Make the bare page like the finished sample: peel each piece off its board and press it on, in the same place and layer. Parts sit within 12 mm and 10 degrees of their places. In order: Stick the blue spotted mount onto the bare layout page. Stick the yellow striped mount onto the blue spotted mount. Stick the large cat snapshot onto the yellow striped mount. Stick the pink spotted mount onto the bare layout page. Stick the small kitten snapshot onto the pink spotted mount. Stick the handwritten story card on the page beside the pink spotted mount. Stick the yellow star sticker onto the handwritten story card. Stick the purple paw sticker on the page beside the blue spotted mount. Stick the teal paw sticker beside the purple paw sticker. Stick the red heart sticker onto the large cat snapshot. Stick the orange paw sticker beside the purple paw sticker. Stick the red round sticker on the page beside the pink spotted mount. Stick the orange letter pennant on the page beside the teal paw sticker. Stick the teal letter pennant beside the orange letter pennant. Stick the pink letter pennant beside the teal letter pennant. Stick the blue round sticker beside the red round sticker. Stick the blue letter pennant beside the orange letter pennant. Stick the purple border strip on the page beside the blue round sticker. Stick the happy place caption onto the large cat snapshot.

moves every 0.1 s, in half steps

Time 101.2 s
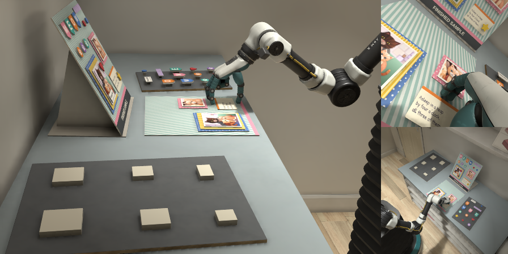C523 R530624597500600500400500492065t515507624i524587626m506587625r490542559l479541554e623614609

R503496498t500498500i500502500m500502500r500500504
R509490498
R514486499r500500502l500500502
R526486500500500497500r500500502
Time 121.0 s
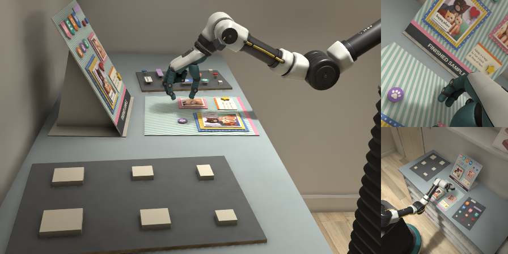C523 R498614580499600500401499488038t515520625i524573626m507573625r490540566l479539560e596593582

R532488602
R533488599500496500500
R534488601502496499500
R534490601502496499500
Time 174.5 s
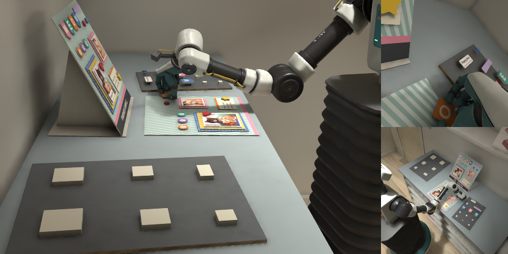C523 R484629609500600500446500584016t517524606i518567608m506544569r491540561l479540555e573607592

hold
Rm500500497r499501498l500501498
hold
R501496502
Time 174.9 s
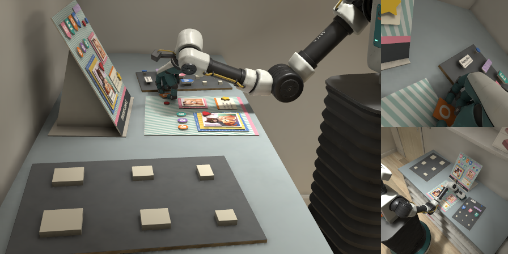C523 R484629609500600500446500584016t517525606i518567608m506544565r490541558l479541552e573607592

R501488502m500501499r500501499
R500480500
R502474499
R503472498
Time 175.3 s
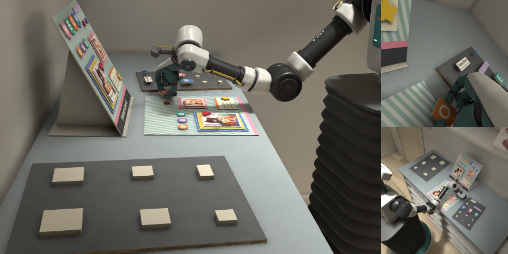C523 R484626610500600500446500584016t517525607i518567608m506545564r490541558l479541552e572606592

R503470498
R500460490500504500500
R498452478497508500500
R494452457496516498500
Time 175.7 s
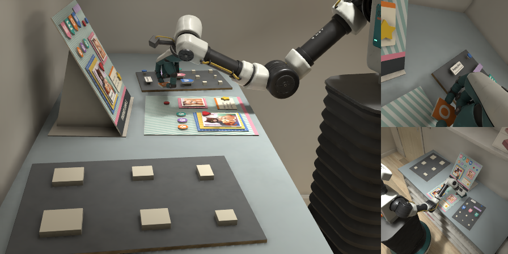C523 R483618607500600499450501586016t517525607i518567608m506545564r490541558l479541552e569604590

R489462432495526497500
R488472415495530497500
R491482408496532498500
R494486403499532498500
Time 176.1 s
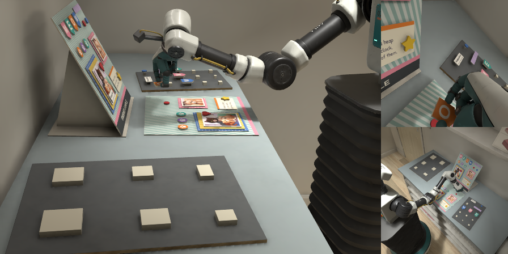C523 R481613589502600495470505595016t517525607i518567608m506545564r490541558l479541552e563593577

R498490402503530500500
R502494409504526502500
R505498419504522502500
R506498437504516502500
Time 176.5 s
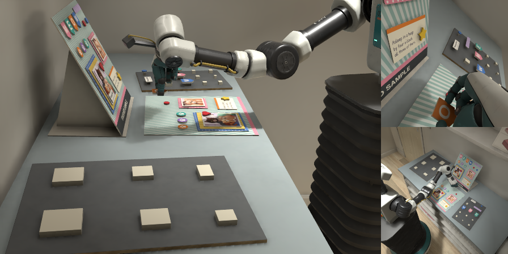C523 R481613571500600498488502599016t517525607i518567608m506545564r490541558l479541552e561582565

R504498453504512502500
R503498472503508500500
R503496488
hold
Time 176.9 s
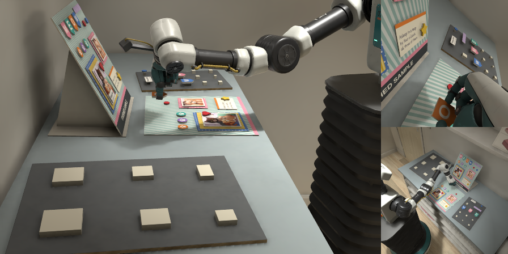C523 R481613566500600500492500600016t517525607i518567608m506545564r490541558l479541552e560577561

hold
hold
R504512499
R504530499
R506550501
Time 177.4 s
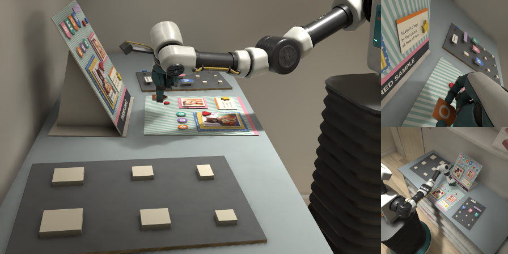C523 R481616566500600500492500600016t517525607i518567608m506545564r490541558l479541552e560578561

R506558501
R504552499
R503538500t500502499i500496499r500501500
R502518499t500501500i500499500
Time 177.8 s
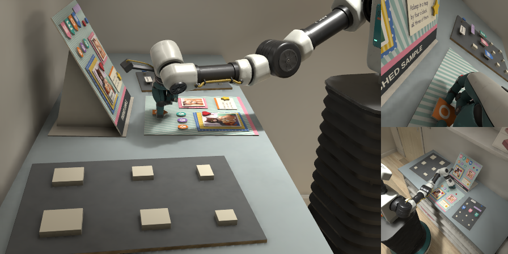C523 R481626566500600500492500600016t517525607i518567608m506545564r490541558l479541552e561581562

Rt500499500i500501500r500499500
Rt500496501i500503500r500499500
Rt500494501i500504499
Rt500496500
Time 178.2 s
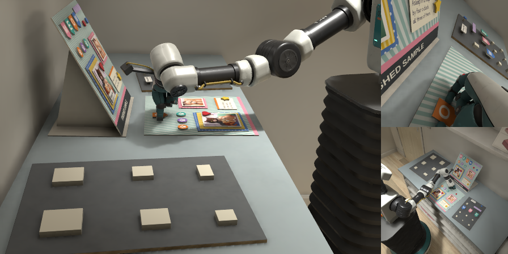C523 R481628566500600500492500600021t517521607i517570608m506545564r490541558l479541552e561581562

Rt500499499i500503500m500499504r500500502l500499502
Ri499501500m500500506r500499504l500499504
R503494500t499499500i499503500m500500506l500499503
R504488502t499499500m500500506
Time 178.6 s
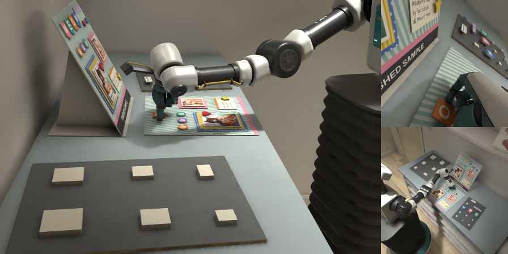C523 R481628566500600500492500600024t517520607i516573608m506544570r490540561l478540555e561581562

R505482509r500500502l500500502
R505482522r500500502
R505488535m500500501r500500502
R506496533r500500502l501500502
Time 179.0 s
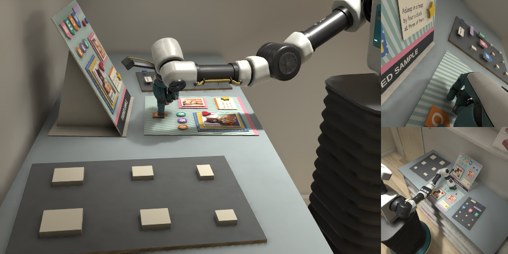C523 R481626570500600500492500600026t516519607i516575608m506544574r490540563l478540557e562583564

R504502525r500500502
R504508512r500500502
R502514503l500499501
hold
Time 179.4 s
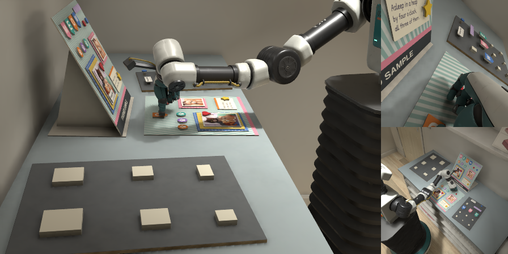C523 R482627574500600500492500600025t516519606i516575608m506544574r490540566l479539559e562586566

hold
R503504500500500500500
Rt501499501
hold
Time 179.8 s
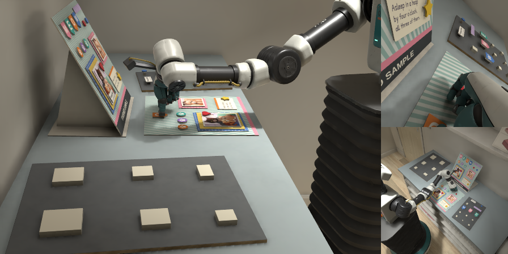C523 R482627574500600499492501600025t515519606i516575608m506544574r490540566l479539560e562586566

R504502499t502499501
R504490499
R504474502500498500500
R503460513501490502500
R504456528501480502500t499500500
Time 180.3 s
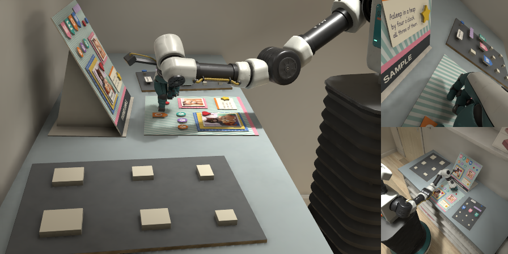C523 R482623575500600499489501599026t517519607i516575608m506544574r490540566l479539560e563587566

R508466542500472500500
R507474551500466500500
R507484553502462499500
R505488552500462500500
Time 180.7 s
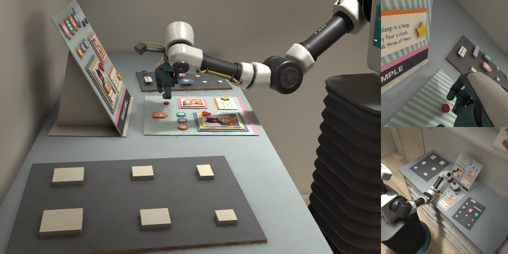C523 R483618585500600499466501594026t516519607i516575608m506544574r490540566l479539560e567596572

R507490553500462500500
R507490553501464502500
R507490553501464502500
R505490552500462500500
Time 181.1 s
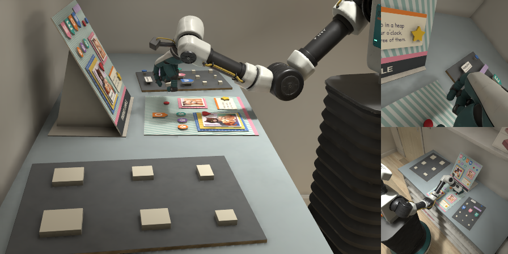C523 R483617596500600499442500581026t516519607i516575608m506544574r490540566l479539560e571603582

R505492552500462500500
R507492553500464500500
R508492552500464500500
R507490553501464502500
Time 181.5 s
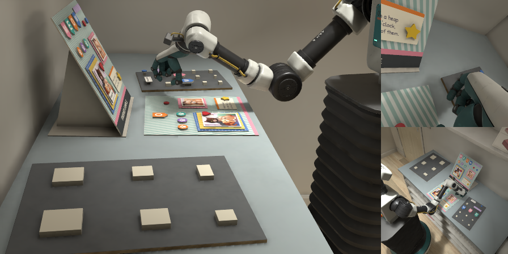C523 R484616606500600499424501566026t516519607i516575608m506544574r490540566l479539560e573607596

R507490553501462502500
R507490553500462500500
R507490553500462500500
R507492551500464500500
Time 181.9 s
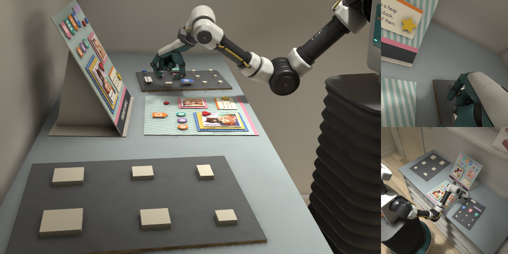C523 R485615619500600500408500539026t516519607i516575608m506544574r490540566l479539560e576608615

R508492552500464500500
R507490553498462501500
R507490553498462501500
R507492553498462501500
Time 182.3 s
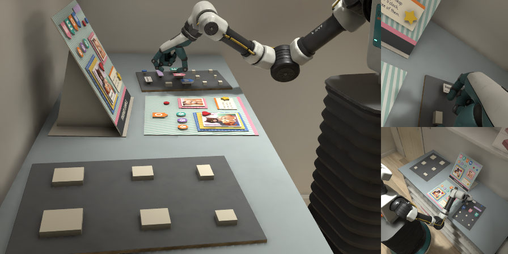C523 R486614631500600500401500513026t516519607i516575608m506544574r490540566l479539560e582602636

R505492552500464500500
R505490552500464500500
R507490553498462501500
R508492552498464501500
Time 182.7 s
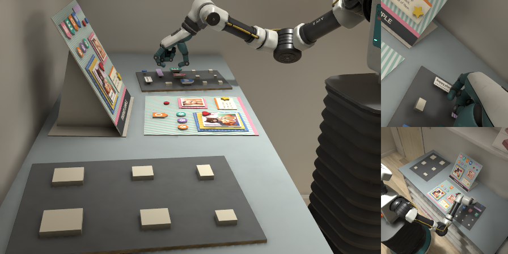C523 R487613642500600500401500485026t516519607i516575608m506544574r490540566l479539560e586590653

R508490552500464500500
R505490552500462500500
R505490552498462501500
R507492553498464501500
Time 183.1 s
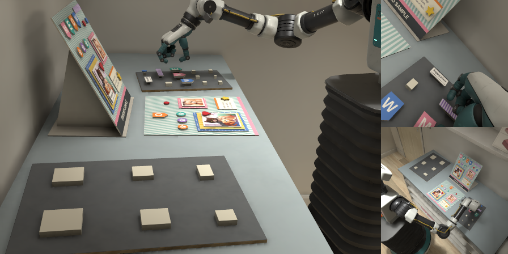C523 R488612654500600500409500459026t516519607i516575608m506544574r490540566l479539560e587580661

R507490553500464500500
R507490551501464502500
R508492545501466502500
R507492541500470500500
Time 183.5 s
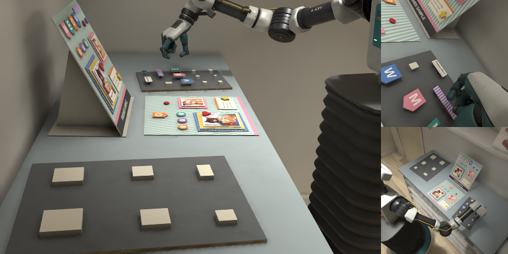C523 R489611665500600500422499438026t516519607i516575608m506544574r490540566l479539560e582576660

R505492529500476500500
R505494519502484499500
R505496509503492500500
hold
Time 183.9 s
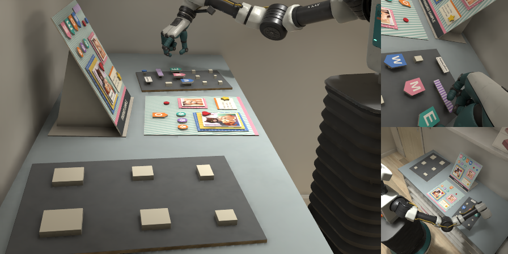C523 R489610670500600500430500428026t516519607i516575608m506544574r490540566l479539560e575573656

R506496498
hold
hold
hold
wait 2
